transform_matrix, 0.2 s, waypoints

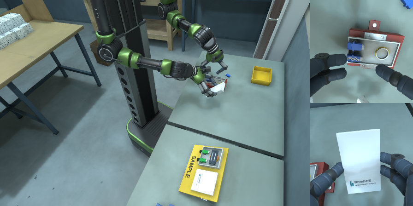R 486 16 98, 74 20 -64, 27 -96 0, 51, tips 0 -34 145, 12 34 147, -12 34 146. L 410 141 87, 3 -2 -100, 95 30 3, 40, tips 0 29 129, 12 -28 130, -12 -28 130. Base. Camera 749 -653 781, -50 45 -74, 75 65 -11
right matrix: 0.617 0.269 0.739 0.486 0.175 -0.963 0.205 0.016 0.767 0.003 -0.642 0.098; gripper: 0.051; thumb: 0.000 -0.034 0.145; index: 0.012 0.034 0.147; middle: -0.012 0.034 0.146
left matrix: -0.302 0.953 0.035 0.410 0.953 0.303 -0.015 0.141 -0.025 0.029 -0.999 0.087; gripper: 0.040; thumb: 0.000 0.029 0.129; index: 0.012 -0.028 0.130; middle: -0.012 -0.028 0.130
base: 0.000 0.000 0.000

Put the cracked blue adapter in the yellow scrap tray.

right matrix: 0.625 0.264 0.734 0.486 0.175 -0.964 0.198 0.016 0.760 0.004 -0.649 0.098; gripper: 0.037; thumb: 0.000 -0.001 0.133; index: 0.012 0.006 0.139; middle: -0.012 0.007 0.139
left matrix: -0.277 0.961 0.003 0.398 0.961 0.277 -0.007 0.137 -0.008 0.001 -1.000 0.083; thumb: 0.000 0.029 0.130; index: 0.012 -0.028 0.131; middle: -0.012 -0.028 0.131
base: 0.000 0.001 0.000
